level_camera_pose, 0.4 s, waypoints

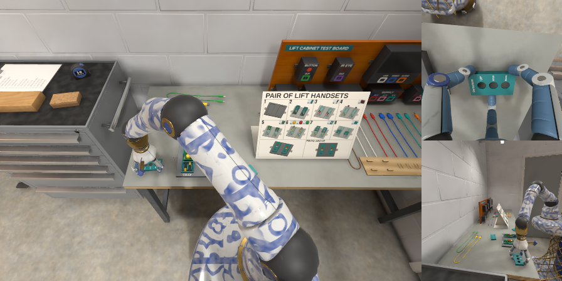R -260 778 413, -1 100 -1, -90 0 44, 69, tips 0 -42 147, 37 20 147, -38 22 147. Base. Camera 795, 0 82 58, 100 0 0
R435695353499600499410500544069t500500500i500500500m500500500 B500500500

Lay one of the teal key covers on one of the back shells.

R435694353499600499410500544050t500511498i488495498m515490497
